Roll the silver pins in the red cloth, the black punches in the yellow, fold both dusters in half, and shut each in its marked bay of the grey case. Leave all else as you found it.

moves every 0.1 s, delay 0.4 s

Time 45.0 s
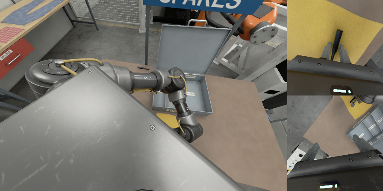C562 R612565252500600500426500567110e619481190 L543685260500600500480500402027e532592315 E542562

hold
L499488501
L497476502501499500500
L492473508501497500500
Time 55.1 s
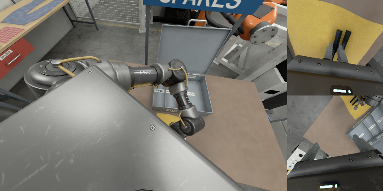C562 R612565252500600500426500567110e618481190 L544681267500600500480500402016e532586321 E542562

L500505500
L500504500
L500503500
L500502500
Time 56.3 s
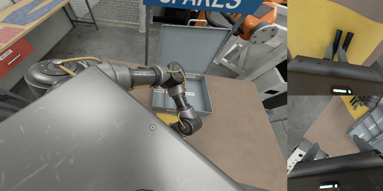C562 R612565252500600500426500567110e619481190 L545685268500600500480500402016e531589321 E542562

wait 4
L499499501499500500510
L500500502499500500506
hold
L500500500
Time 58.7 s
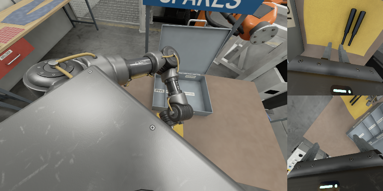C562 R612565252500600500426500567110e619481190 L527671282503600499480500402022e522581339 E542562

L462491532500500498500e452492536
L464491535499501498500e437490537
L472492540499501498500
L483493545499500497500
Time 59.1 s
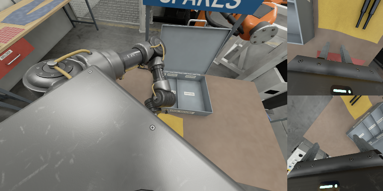C562 R612565252500600500426500567110e619481190 L511667295506600499480500402038e507578354 E542562

L490494548499500496500
L493493551499501496500
L494493550499501496500
L494493550500501496500
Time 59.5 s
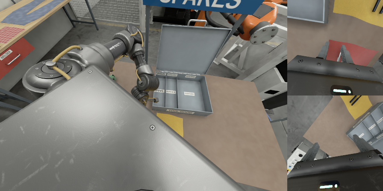C562 R612565252500600500426500567110e619481190 L500663311510599498479500402038e476573369 E542562

L494494551500501497500
L494494550499501497500e457483495
L494494550499501496500e464483494
L494494550499501496500e470486494
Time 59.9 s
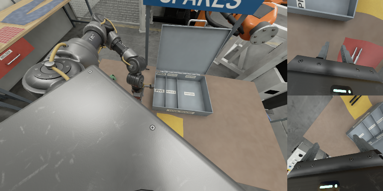C562 R612565252500600500426500567110e619481190 L497661333515599497478500402038e444565372 E542562

L494494550500501496500
L494493550500501496500
L494493550499500497500
L494493550499500497500
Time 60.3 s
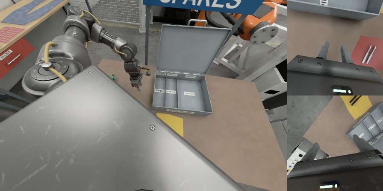C562 R612564252500600500426500567110e619481190 L494658354520598495477499403038e428558370 E542562

L494494550500501497500
L494494550500501497500
L494494549500501497500
L494493550499500496500
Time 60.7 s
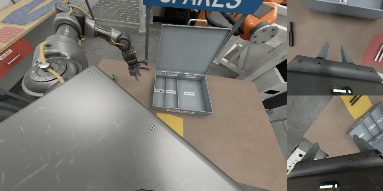C562 R612564252500600500426500567110e619481190 L492655375525597493476499403038e423556368 E542562

L494493550499500496500
L495494547500501497500
L497496530
L499498511
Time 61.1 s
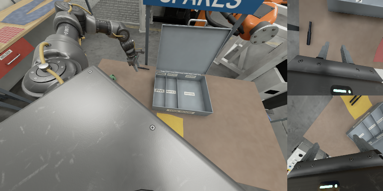C562 R612564252500600500426500567110e619481190 L489652396530595492474500403038e425555369 E542562

hold
L499500499
hold
R500505500e501504500 L500505500e500502500
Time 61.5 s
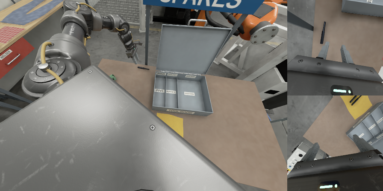C562 R612564252500600500426500567110e618481189 L487651409533594491473500404038e431555371 E542562

R500513501e501512500 L500513500e500510500
R500521500e501520501 L501521500e500519500
R500526500e502524501 L500527500e501525500
R500525500e502523501 L500525500e501524500
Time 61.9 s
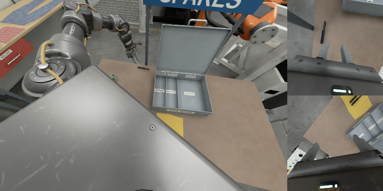C562 R612565252500600500426500567110e619481190 L487651409532594491474500404038e431555371 E542562

R500522500e501522500 L500522500e500521500
R500520500e500521499 L500520500500500499500e499520500
R500519499e499520499 L500519499e498520500
R500514499e496517498 L499514500e497517499
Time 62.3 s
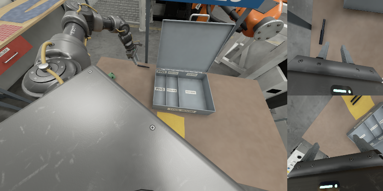C562 R612566252500600500426500567110e619482190 L487653409532594491474500404038e432556371 E542562

L500505500
hold
hold
hold
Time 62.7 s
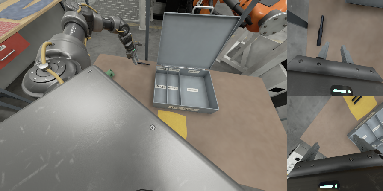C562 R612565252500600500426500567110e619481190 L487652409533594491474500404038e431555371 E542562

hold
L505506510
L510510519
L513513523
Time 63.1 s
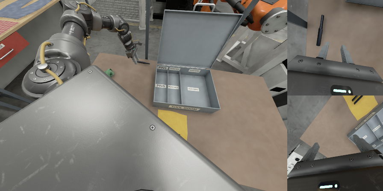C562 R612564252500600500426500567110e619481190 L487651409533594491474500404038e431555371 E542562

L513513523500500500497
L512513520
R500500500 L510512517
L508513512
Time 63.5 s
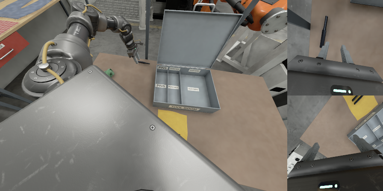C562 R612565252500600500426500567110e619481190 L491654416533594491474500404038e441558373 E542562

L505512507
L503507504
L501503501
hold
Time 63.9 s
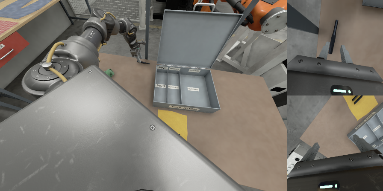C562 R612565252500600500426500567110e619481190 L495660423533594491473500404035e455565373 E542562

hold
hold
L500501500
L500503500
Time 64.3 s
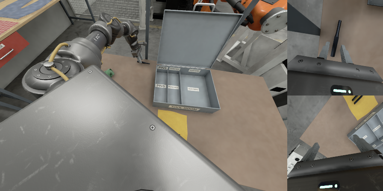C562 R612565252500600500426500567110e619481190 L496662424533594491474500404035e457567373 E542562

L500505500
L500505500
L500505500
L500505500
L500505500
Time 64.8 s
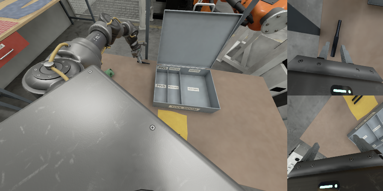C562 R612565252500600500426500567110e619481190 L496663424533594491474500404035e458568372 E542562

L500504500
hold
L499501500
hold
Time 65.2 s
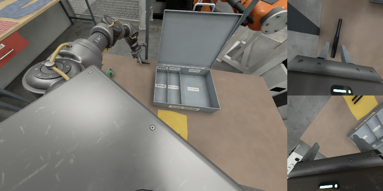C562 R612565252500600500426500567110e619481190 L496665424533594491474500404035e459570372 E542562

L500500499
hold
hold
L500500500500500501495
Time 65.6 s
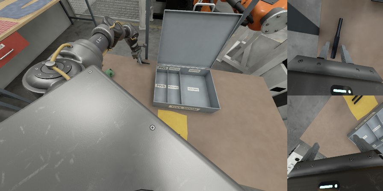C562 R612565252500600500426500567110e619481190 L496666424533594491474500404035e460570372 E542562

hold
L500500500500500500495
L500500500500500500495
hold
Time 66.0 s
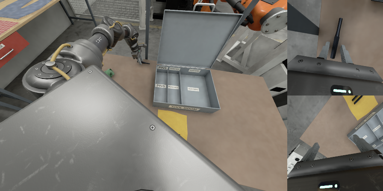C562 R612565252500600500426500567110e619481190 L496666424533594491474500404035e460570372 E542562

L500499500500500500495
L500499500500500500495
L500500500500500500495
L500500500500500500495
